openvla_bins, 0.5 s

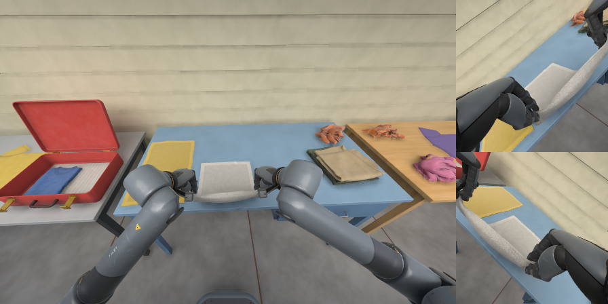R 112 137 547, -8 74 66, -25 -66 71, 0, tips 15 37 124, 24 50 125, 6 50 125, -13 48 121. L -129 142 540, 9 73 68, -16 68 -71, 0, tips 17 -37 124, 24 -53 125, 6 -52 127, -13 -47 121. Base. Head 0 43. Camera 1507, 0 -73 -68

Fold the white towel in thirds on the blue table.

131 142 117 109 130 125 0 128 128 128 128 128 128 128 128 128 128 128 128 131 141 116 110 126 130 0 128 128 128 128 128 128 128 128 128 128 128 128 128 128 128 128 128
